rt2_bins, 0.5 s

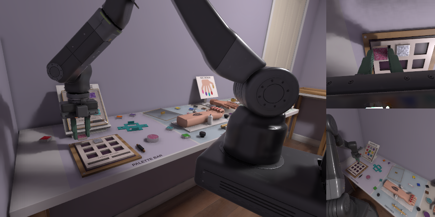R 563 222 50, 0 0 -100, -28 -96 0, 29. Base. Camera 3 514 318, 56 -78 -27, -80 -59 5

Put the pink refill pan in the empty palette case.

0 121 125 120 128 127 126 202 128 128 128
